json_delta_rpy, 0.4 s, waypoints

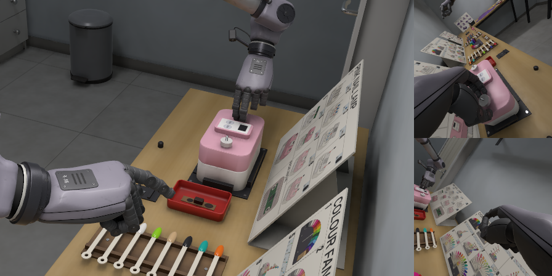R 329 -200 293, 35 33 -88, 64 60 48, 0, tips 32 78 95, 26 110 122, 5 41 64, -11 37 59, -27 36 54. L 325 465 114, -1 1 -100, -5 100 1, 34, tips 15 -23 124, 23 -72 125, 5 -71 125, -11 -40 63, -27 -39 56. Base. Camera 539 -686 759, -21 82 -53, 95 30 10

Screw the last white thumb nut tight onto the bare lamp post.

{"right": {"position": {"x": 0.3, "y": -0.1, "z": 0.0}, "rotation": {"roll": -0.1, "pitch": -0.1, "yaw": -0.1}, "thumb": {"thumb_x": 0.0, "thumb_y": 0.8, "thumb_z": 0.0}, "index": {"index_x": 0.3, "index_y": 0.1, "index_z": 0.0}, "middle": {"middle_x": 0.0, "middle_y": 0.0, "middle_z": -0.1}, "ring": {"ring_x": 0.1, "ring_y": -0.2, "ring_z": -0.2}, "little": {"little_x": 0.1, "little_y": 0.0, "little_z": -0.1}}, "left": {"position": {"x": -1.7, "y": -2.3, "z": -0.2}, "rotation": {"roll": -0.6, "pitch": -0.3, "yaw": 48.9}, "grip": 0.36, "thumb": {"thumb_x": 0.6, "thumb_y": 0.2, "thumb_z": 0.5}, "index": {"index_x": 0.5, "index_y": 0.3, "index_z": 0.0}, "middle": {"middle_x": 0.0, "middle_y": -0.7, "middle_z": -0.1}, "ring": {"ring_x": -0.2, "ring_y": 0.1, "ring_z": 1.4}, "little": {"little_x": -0.1, "little_y": 0.7, "little_z": 2.5}}, "base": {"forward": 0.0, "left": 0.1, "turn_left": 0.0}}
